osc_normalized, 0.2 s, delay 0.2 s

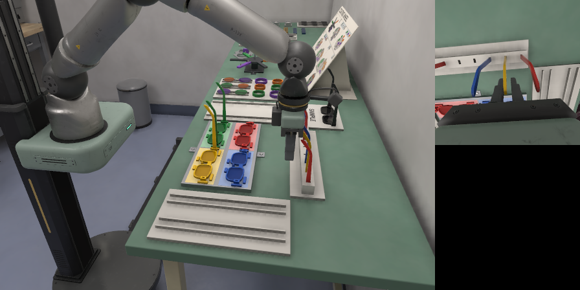R 656 -102 86, 2 0 -100, 1 -100 0, 14. Camera 622 -803 522, -17 84 -51, 98 18 -3

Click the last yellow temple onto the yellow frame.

[0.140, -0.004, -0.001, 0.013, -0.005, 0.000, 0.74]
